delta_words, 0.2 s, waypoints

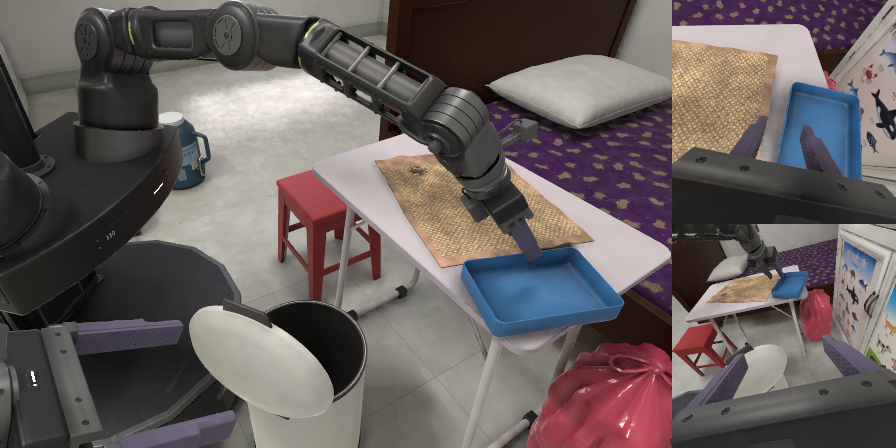R -130 376 246, 70 50 51, 59 0 -81, 110. L 300 465 553, 58 81 11, 18 0 -98, 50. Camera 1082, 1 62 78, 100 -1 0

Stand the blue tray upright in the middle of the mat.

R right 0 tipaway 0 L left 2 down 30 away 1 tipaway 1
